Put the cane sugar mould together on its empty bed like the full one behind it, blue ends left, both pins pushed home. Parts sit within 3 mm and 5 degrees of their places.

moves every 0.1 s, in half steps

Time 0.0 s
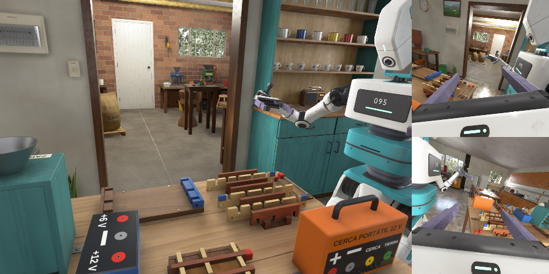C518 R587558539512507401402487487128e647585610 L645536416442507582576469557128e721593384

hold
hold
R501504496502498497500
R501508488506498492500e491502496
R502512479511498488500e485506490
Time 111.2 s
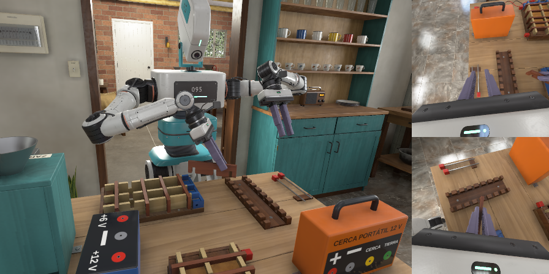C518 R516593446552585488479500402009e411561450 L576567468524582448409500459027e610530555

R414500464502536501500
R412500463502536501500
R412502463502536501500
R414500464499536502500
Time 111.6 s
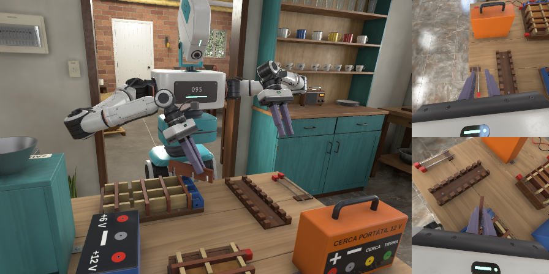C518 R497593438547585475452501412009e394560455 L576567468524582448409500459027e610530555

R412500465499538502500
R412500463500538500500
R411500464502536501500
R411500464502536501500
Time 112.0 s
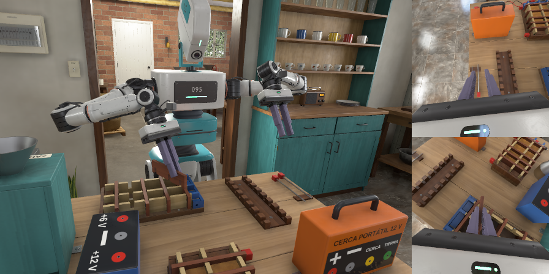C518 R477593430538585463429500429009e380556463 L576567468524582448409500459027e610530555

R411502464499538502500
R411500464499538502500
R411500467500536500500
R417504469500534500500
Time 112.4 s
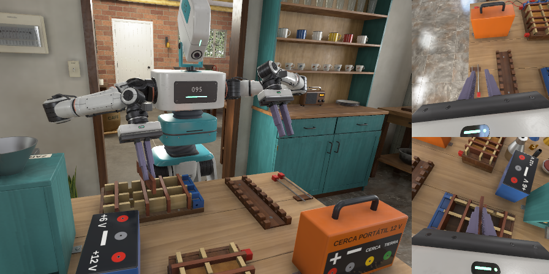C518 R457593422526585453412500453009e368551472 L576567468524582448409500459027e610530555

R429510474501530503500
R455522482501520503500
R480530491500508500500
R492520497
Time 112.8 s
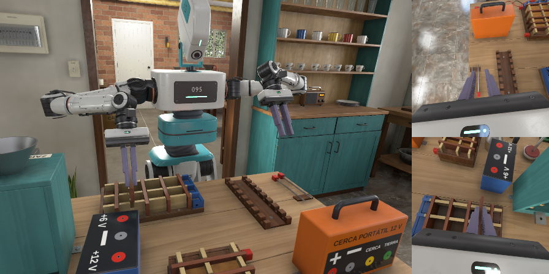C518 R446597418518585450406500467009e364548477 L576567468524582448409500459027e610530555

R497506501
hold
hold
R500500500500502500500
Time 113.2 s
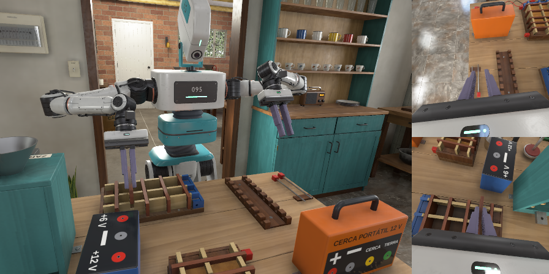C518 R446598418518585450406500467009e364548477 L576567468524582448409500459027e610530555

hold
hold
R502506501
R502514501
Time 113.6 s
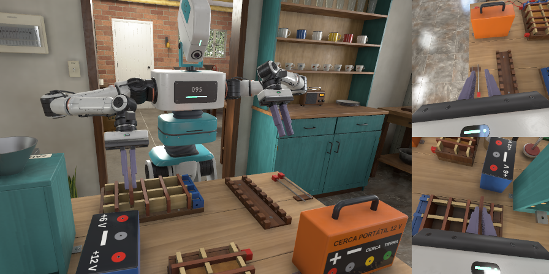C518 R446599418517585450405500467009e364548477 L576567468524582448409500459027e610530555

R502518501
R499520502
R500520500
R500520500
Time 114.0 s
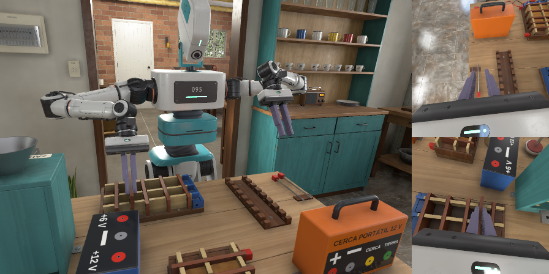C518 R446603418517585450405500467009e364549477 L576567468524582448409500459027e610530555

R500520500
R500518500
R500518500
R499520502
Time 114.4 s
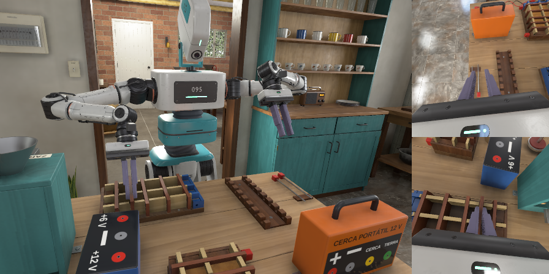C518 R446608418517585450405500467009e364550477 L576567468524582448409500459027e610530555

R499520502
R500516500
R500510500
R500506500
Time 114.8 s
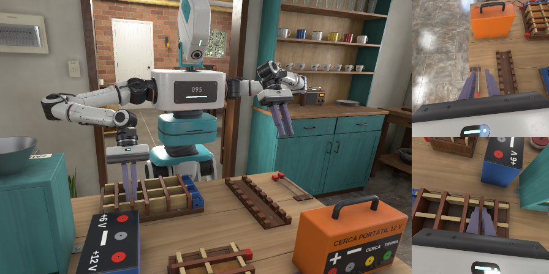C518 R446611418517585450405500467009e364551478 L576567468524582448409500459027e610530555

hold
hold
R500502500500500500514
hold
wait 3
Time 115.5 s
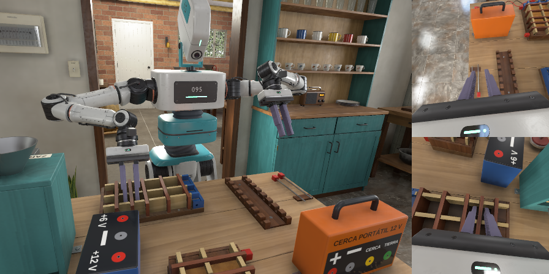C518 R446611418517585450405500468023e364551478 L576567468524582448409500459027e610530555

hold
R499492502
R497476508
R497454512
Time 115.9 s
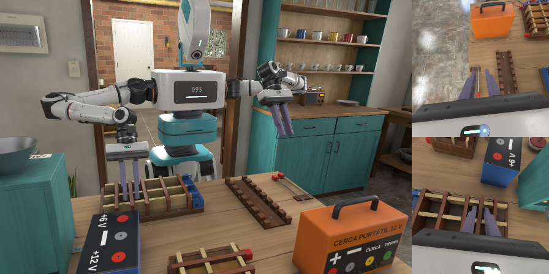C518 R445607419517585450405500468023e363550478 L576567468524582448409500459027e610530555

R498438518
R515426517
R537424513500498500500
R558426507498494499503e552516444
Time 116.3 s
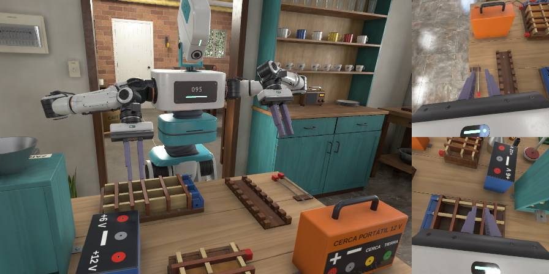C518 R451591423518584450406500466023e366549475 L576567468524582448409500459027e610530555

R569430505497494501500e565514433
R574434504496494499500
R575436502497494498500
R569440501497494498500
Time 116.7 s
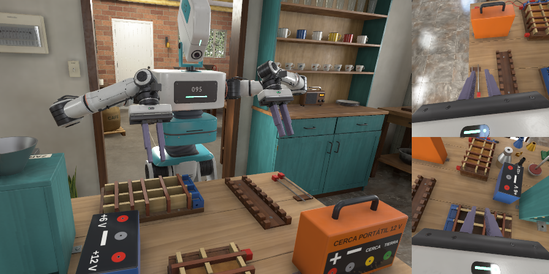C518 R467576423521583448408500462026e382552460 L576567468524582448409500459027e610530555

R562446501
R549458502498496499500e554472469
R537470503498496499500e531468482
R522480500e514482490
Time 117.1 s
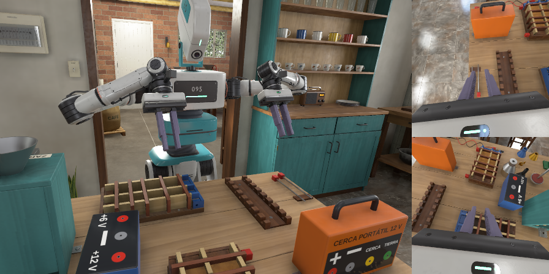C518 R477567424523582448409500459026e394547453 L576567468524582448409500459027e610529555

hold
hold
hold
hold
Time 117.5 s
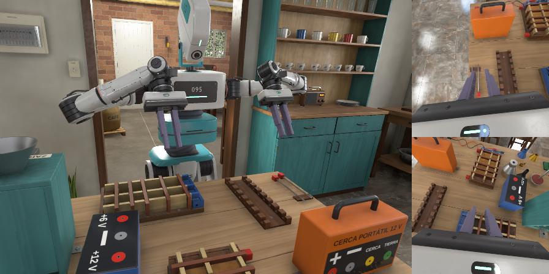C518 R477567424523582448409500459026e395546452 L576567468524582448409500459027e610530555

B499500503
B498500512
B496500525
R503500502 B494500537
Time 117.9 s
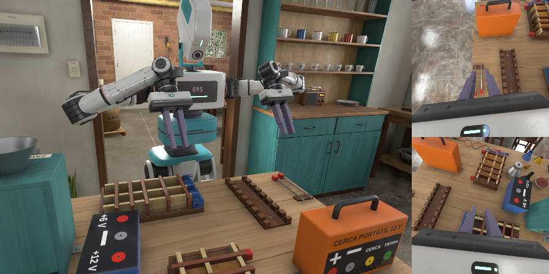C518 R484567425526582449411500454026e399546450 L580567474526582449411500454027e610530561

L503500502 B491500548
B490499558
B489499565
R500500500 L499500502 B488499570
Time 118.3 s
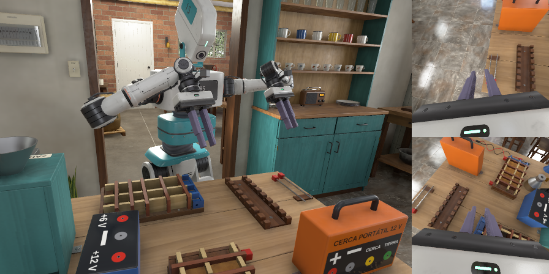C518 R507567433535582455421500439026e417546442 L592567499535582455421500438027e606530589

R502500501 B488499573
R502498501 B488499573
B488500571
B488500567
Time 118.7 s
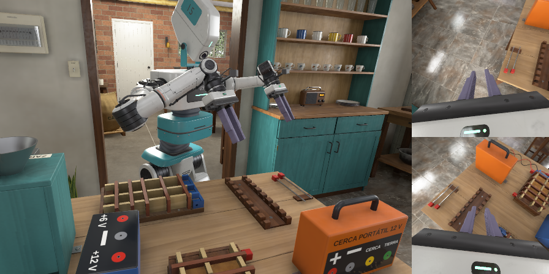C518 R532567448544582464437500423026e443546437 L599567532545582464437500422027e593530622

B490499560
R498500499 B491499551
B493500541
R498500499 L499500497 B495500530
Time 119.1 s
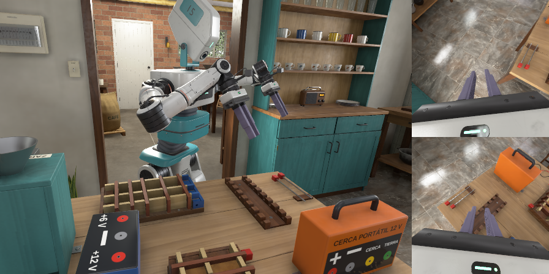C518 R546567461549582471449500414026e461546437 L600567554549582471449500414027e579530644

B498500517
R498502496 L501500496
hold
R500500500
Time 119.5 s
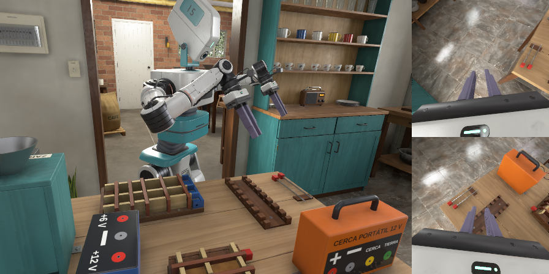C518 R547567462550582472451500413026e464546437 L600567556550582472451500413027e576530647

hold
hold
hold
L494508484500506500500
L490520464500514500500
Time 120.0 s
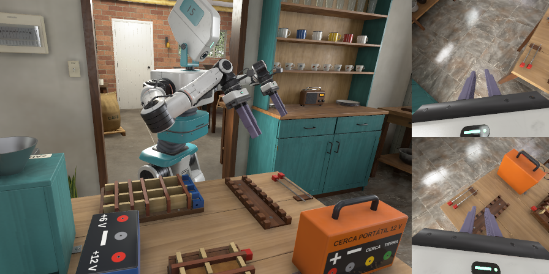C518 R547567463550582472451500413026e464546437 L600568555549582471449500414027e577530647

L484530446500520500500
L479538431500526500500
L475544418500532500500
L473548412500536500500
